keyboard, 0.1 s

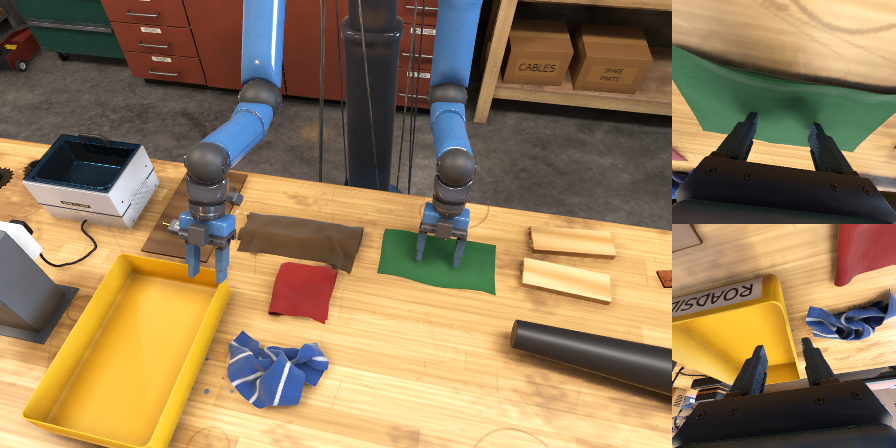R -285 783 513, -13 87 -48, 97 1 -25, 48. L 193 896 614, -9 94 -33, 97 0 -25, 70. Camera 1799, -3 78 62, 100 4 0

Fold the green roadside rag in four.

L> f3
